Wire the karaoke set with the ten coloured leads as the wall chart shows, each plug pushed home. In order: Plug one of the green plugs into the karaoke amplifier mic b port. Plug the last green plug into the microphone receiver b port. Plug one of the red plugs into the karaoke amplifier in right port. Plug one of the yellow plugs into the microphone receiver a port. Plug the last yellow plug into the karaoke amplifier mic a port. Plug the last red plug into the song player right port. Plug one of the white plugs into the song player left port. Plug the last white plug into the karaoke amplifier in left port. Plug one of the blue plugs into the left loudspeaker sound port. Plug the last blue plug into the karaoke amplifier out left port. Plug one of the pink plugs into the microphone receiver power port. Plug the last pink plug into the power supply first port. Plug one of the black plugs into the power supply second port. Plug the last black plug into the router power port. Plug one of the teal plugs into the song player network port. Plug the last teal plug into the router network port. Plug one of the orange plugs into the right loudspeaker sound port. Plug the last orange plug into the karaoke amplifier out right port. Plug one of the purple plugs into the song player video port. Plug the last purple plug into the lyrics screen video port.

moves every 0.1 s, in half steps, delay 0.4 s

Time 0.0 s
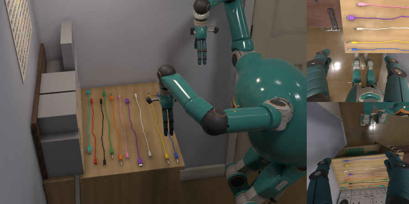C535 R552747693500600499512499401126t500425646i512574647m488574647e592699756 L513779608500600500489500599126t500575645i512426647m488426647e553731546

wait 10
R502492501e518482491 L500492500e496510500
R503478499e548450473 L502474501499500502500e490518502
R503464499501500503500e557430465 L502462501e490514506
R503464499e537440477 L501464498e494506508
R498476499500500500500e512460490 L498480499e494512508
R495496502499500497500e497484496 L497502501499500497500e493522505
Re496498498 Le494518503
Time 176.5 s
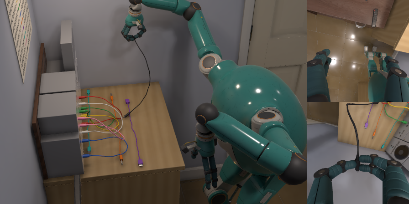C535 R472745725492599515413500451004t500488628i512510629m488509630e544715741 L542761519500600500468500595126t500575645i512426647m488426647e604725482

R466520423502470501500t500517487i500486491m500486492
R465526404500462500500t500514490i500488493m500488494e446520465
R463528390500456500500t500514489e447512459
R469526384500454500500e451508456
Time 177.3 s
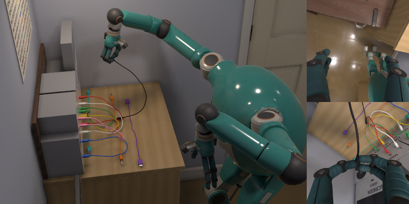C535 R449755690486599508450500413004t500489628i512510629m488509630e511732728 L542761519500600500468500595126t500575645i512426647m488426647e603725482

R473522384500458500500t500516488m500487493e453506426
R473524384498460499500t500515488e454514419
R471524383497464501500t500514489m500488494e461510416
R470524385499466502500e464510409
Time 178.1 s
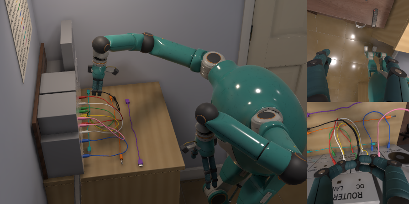C535 R438765639485599498511499401004t500489628i512510629m488509630e490734698 L542761519500600500468500595126t500575645i512426647m488426647e604725482

hold
hold
hold
hold
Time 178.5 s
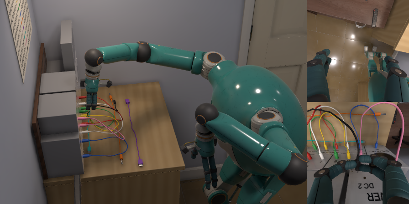C535 R433769621485599496521499402004t500489628i512510629m488509630e485736680 L542761519500600500468500595126t500575645i512426647m488426647e604725482

hold
hold
R494504486
R487506473
R492504477
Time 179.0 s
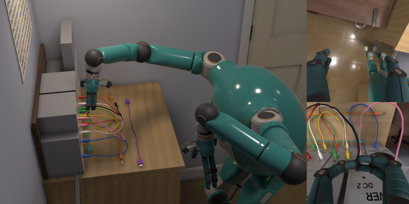C535 R433769621485599496521499402004t500489628i512510629m488509630e485736679 L542761519500600500468500595126t500575645i512426647m488426647e604725482

hold
hold
hold
hold
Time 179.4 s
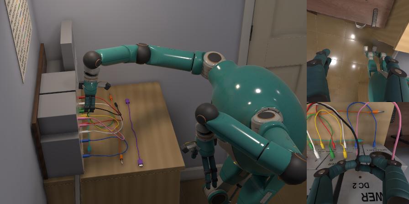C535 R431769618485599496521499402004t500489628i512510629m488509630e485736676 L542761519500600500468500595126t500575645i512426647m488426647e604725482

hold
hold
hold
R498500499501500498500
R496498498502498496500
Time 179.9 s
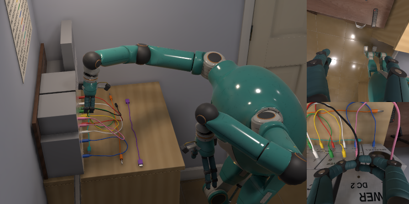C535 R431769617485599496521499402004t500489628i512510629m488509630e485736675 L542761519500600500468500595126t500575645i512426647m488426647e604725482

R495498497502496496500
R492496498503496495500
R491496500503496495500
R492496498
R490498497501498498500
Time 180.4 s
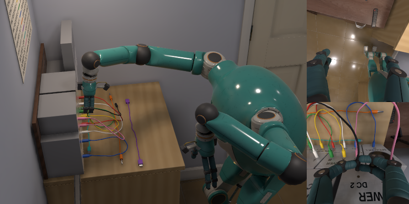C535 R431769617486599496522499402004t500489628i512510629m488509630e485736673 L542761519500600500468500595126t500575645i512426647m488426647e604725482

R490500497
R490500497
R489500499i500488491m500489495
R489500499
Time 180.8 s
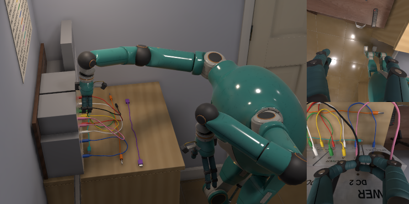C535 R429769617489599497524500403004t500489628i512510629m488509630e485735669 L542761519500600500468500595126t500575645i512426647m488426647e604725482

R488502498t500516487i500486489m500487493
R485502499t500518485i500484488m500485492
R485502499t500520483i500483487m500483491
R482502500
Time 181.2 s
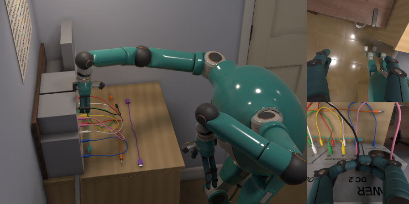C535 R427768616490599497525500403004t500489628i512510629m488510630e485734666 L542761519500600500468500595126t500575645i512426647m488426647e604725482

R482502500
R482502500
Rt500520484i500484489m500481487
hold
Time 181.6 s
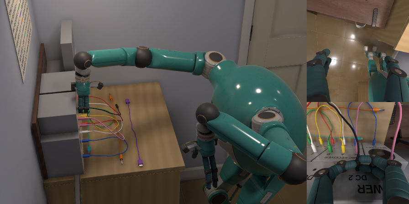C535 R426768616490599497525500403004t500489628i512510629m488509630e486734663 L542761519500600500468500595126t500575645i512426647m488426647e604725482

hold
R488502501t500511492i500491495m500490494
R493502501t500500499i500499500m500499500
Rt500499500i500501500m500501500
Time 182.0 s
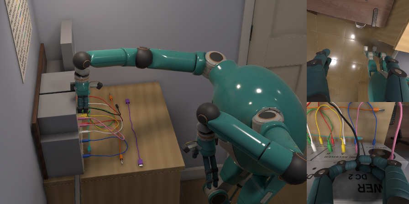C535 R425768616490600497526500403004t500489628i512510629m488510630e486733661 L543761519500600500468500595126t500575645i512426647m488426647e604725482

R495500502t500498500i500503500m500503500
R499486502t500497500i500504500m500504500
R511470506501504498500t500496500i500503500m500504500
R533468522500512500500m500503500
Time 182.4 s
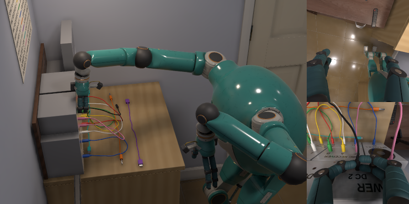C535 R425768616490599497526500403006t500488628i512510629m488510630e486734663 L542761519500600500468500595126t500575645i512426647m488426647e604725482

R555478545497522501500t500497500i500502500m500504500e496500593
R567488570497534501500t500495501i500505501m500505500e509496625
R574496587497544501500e519490630
R573508597498550499500m500503500e530496627
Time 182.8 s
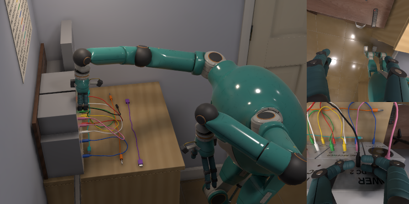C535 R427764617490599498523500403013t500484628i512515630m488514630e486732663 L542761519500600500468500595126t500575645i512426647m488426647e604725482

R566510603496554500500
R557522607497556501500
R546528610498558499500
R535536609498558499500
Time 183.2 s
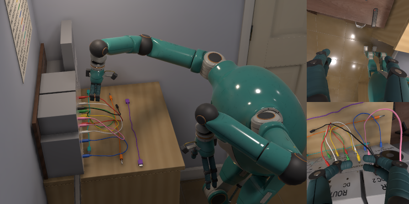C535 R441762633487599500496499400022t500479629i512519630m488519630e487731687 L542761519500600500468500595126t500575645i512426647m488426647e603725482

R526546609499558502500
R516556606501556503500
R507566603501556503500
R499576592501552503500
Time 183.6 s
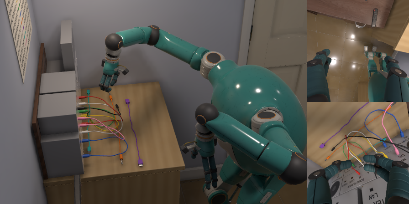C535 R452767656486599503455497411024t500479629i512520631m488520631e497732711 L542761519500600500468500595126t500575645i512426647m488426647e604724482

R494586585501550503500
R492596570501546503500
R490602558501540503500
R494598537502524501500
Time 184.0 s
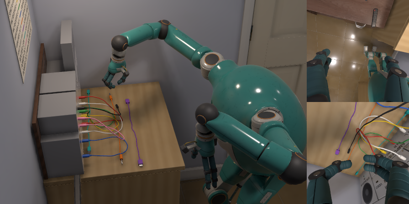C535 R455780679486599509422495437024t500479629i512520631m488520631e510732728 L542761519500600500468500595126t500575645i512426647m488426647e604724482

R498586521
R500568509
R504548502
R503524499
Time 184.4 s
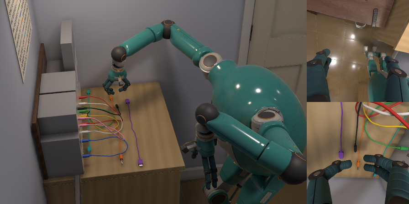C535 R453801693489598514407494465024t500479629i512520631m488520631e516735733 L542761519500600500468500595126t500575645i512426647m488426647e604724482

hold
R500500500
hold
hold
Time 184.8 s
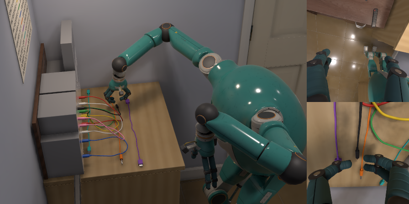C535 R453815695489598515406495466024t500479629i512520631m488520631e515739733 L542761519500600500468500595126t500575645i512426647m488426647e604724482

R499512502496502498500
R498524504491504495500
R499534506489506492500
R496538507489506492500t500503500i500497500m500497500
R500540504492504494500t500505499i500497499m500497499
R501536503t500503500i500498500m500498500
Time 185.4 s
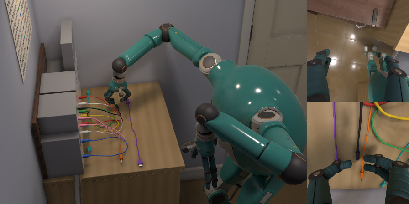C535 R453817695490599513406495467024t500479629i512520631m488520631e515739733 L542761519500600500468500595126t500575645i512426647m488426647e604724482

R500528500t500504498i500497498m500497498
R500524500t500498500i500501501m500500501e493504496
R494522499t500502499i500499501m500498500
R487520495t500506498i500496501m500495499
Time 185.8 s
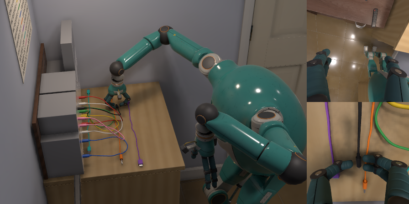C535 R453825696496600506404498471019t500482629i512517630m488518630e513743733 L542761519500600500468500595126t500575645i512426647m488426647e604724482

R480520494t500508497i500496501m500495499
R479518493t500510496i500495501m500494499
R487512495511500506500t500517491i500491498m500489496
R496510498519500512500t500520488i500489497m500487494
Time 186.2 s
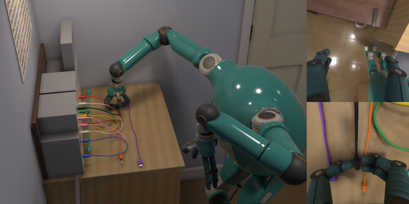C535 R451826695495600506404496471013t500484627i512513626m488513627e513743732 L543761519500600500468500595126t500575645i512426647m488426647e604725482

R501510498513500509500t500521487i500488496m500486493
Rm500485492
R498512499503500499500t500520487i500487496m500484491
R498514499t500521487i500486496
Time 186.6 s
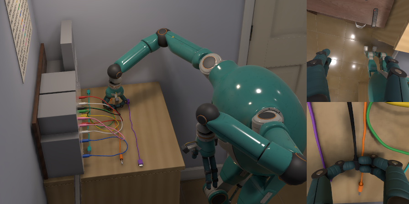C535 R449826695492599510404495471006t500486626i512508624m488510627e510745731 L543761519500600500468500595126t500575645i512426647m488426647e604725482

hold
hold
hold
hold
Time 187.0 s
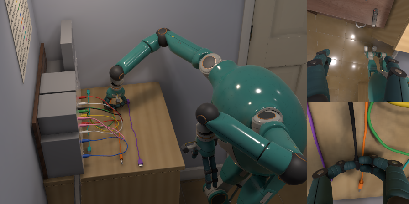C535 R449826695489598514405493471005t500487626i512509625m488510628e511744731 L542761519500600500468500595126t500575645i512426647m488426647e604725482

R498512499
Rt500521486i500486495m500483490
R498510499t500515491i500491498m500488494
Rt500503498i500501502m500499499
Rt500494502i500508505m500507502
Rt500493502i500510505m500508501
Rt500493503i500511506m500508502
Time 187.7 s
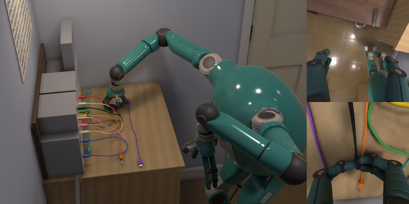C535 R449825695489598514405493471005t500488627i512509626m488510629e511744731 L542761519500600500468500595126t500575645i512426647m488426647e604725482

Rt500494503i500512507m500507502
Rt500494503i500513507
Rt500494503i500513507
R501512498i500513508
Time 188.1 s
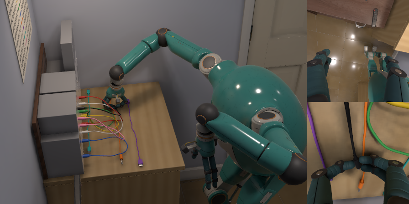C535 R449825695489598514405493471011t500484627i512510626m488514630e511744731 L542761519500600500468500595126t500575645i512426647m488426647e604725482

R500512496t500495504i500513508
R501512494m500501500
R502512492t500503502i500503505m500496500
R502516492t500505500i500498502m500494499
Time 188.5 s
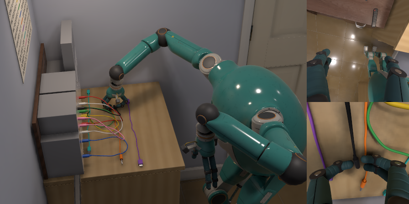C535 R449825695489598514405493471019t500481628i512515627m488520631e510744731 L542761519500600500468500595126t500575645i512426647m488426647e604725482

R502520492t500505500i500496501
Rt500504500i500496501m500494500
R505520496i500501502m500495500
Rt500502501i500502502m500495500
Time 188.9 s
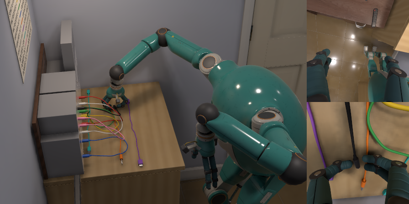C535 R449825694489598514405493471022t500480630i512517630m488520631e510744731 L542761519500600500468500595126t500575645i512426647m488426647e604725482

Rt500502501m500495500
Rt500502499i500499501m500496498
Rt500511493i500490497m500489493
Rt500519486i500483492m500483488
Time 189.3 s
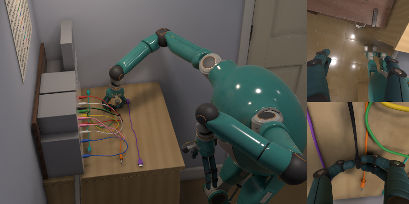C535 R449825694488598514404492472011t500486629i512514629m488513631e510744730 L542761519500600500468500595126t500575645i512426647m488426647e604725482

Rt500520485i500482492m500481487
Rm500481488
hold
Rt500519486
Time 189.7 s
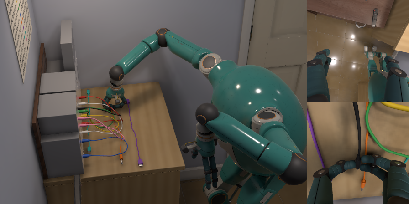C535 R448825694488598514404493471007t500488628i512514627m488510630e510745730 L542761519500600500468500595126t500575645i512426647m488426647e604725482

R508512498t500513491i500489497m500487492
R508510498t500500499i500499502m500500498
Rt500491503i500506504m500509501
R508508498t500489503i500508504m500510501
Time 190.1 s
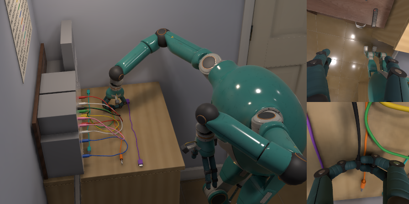C535 R448825694488598514404492471005t500489627i512513626m488510630e510745730 L542761519500600500468500595126t500575645i512426647m488426647e604725482

R505496498t500490503i500509505m500509502
R502480501t500491503i500509505m500504501
R500460509t500495501i500507504m500501500
R500450513t500500499i500501500
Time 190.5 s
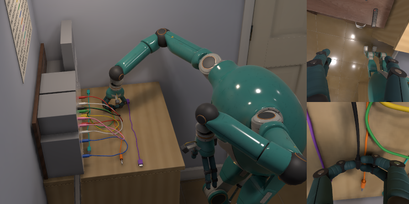C535 R449825694488598514404493471009t500487628i512513627m488513629e510745730 L542761519500600500468500595126t500575645i512426647m488426647e604725482

R500468504t500503499i500498499
R500496491
R499506488i500498499
hold
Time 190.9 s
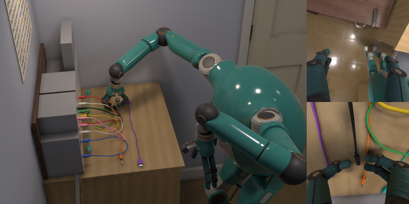C535 R449821694489598515405494471029t500476631i512523632m488520631e511743731 L542761519500600500468500595126t500575645i512426647m488426647e604725482

hold
hold
hold
hold
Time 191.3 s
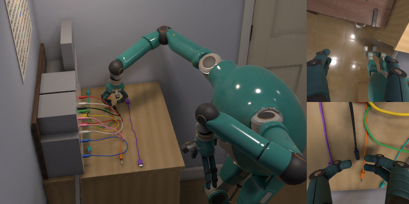C535 R449817694489598515405494471025t500479630i512521631m488520631e511742731 L542761519500600500468500595126t500575645i512426647m488426647e604725482

hold
hold
hold
R500502500
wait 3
R502508501496496498500
R502516501493492496500
R504520502490488493500
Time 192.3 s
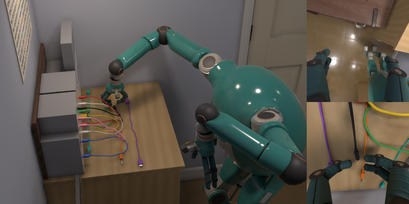C535 R449817694489598515405494471025t500479630i512520631m488520631e511742731 L542761519500600500468500595126t500575645i512426647m488426647e604725482

R504524500489486490500t500503500i500497500m500497500
R504530500492488494500t500504498i500496499m500496499
R503534499496492495500t500502500i500497500m500497500
R500530500t500504497i500496498m500496498
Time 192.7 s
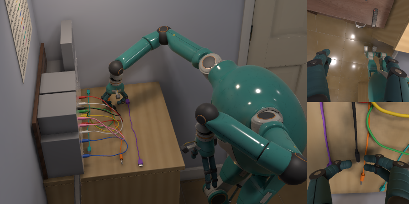C535 R450820694491599511406495467025t500479630i512520631m488520631e512742731 L542761519500600500468500595126t500575645i512426647m488426647e604725482

R502522501t500510495i500491496m500491496
R509522505t500507497i500494498m500494497
R517518507m500496499
R524516510t500499502i500499502m500499501
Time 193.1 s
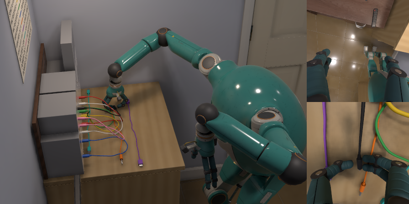C535 R450825694495600505408498460018t500482628i512517630m488517630e511744731 L542761519500600500468500595126t500575645i512426647m488426647e604725482

R524516510503500499500
R514512507511502506500t500506498i500492499m500492498
R505510503518502509500t500514492i500485494m500485493
R502510501514500507500t500518489i500482492m500482490
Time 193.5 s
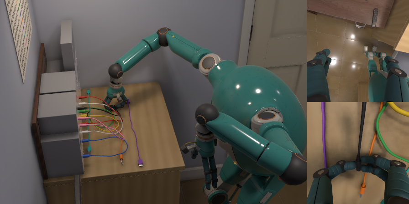C535 R451826694494600505408496460008t500488625i512514627m488513628e512744732 L542761519500600500468500595126t500575645i512426647m488426647e604725482

Ri500483492m500483490
Ri500483493
Rm500483490
Rt500518488m500482490
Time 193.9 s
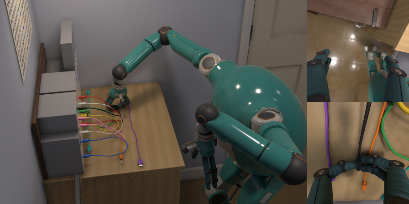C535 R452826694488599512408493460005t500489625i512512627m488512628e513743733 L542761519500600500468500595126t500575645i512426647m488426647e604725482

hold
Ri500482492
hold
hold
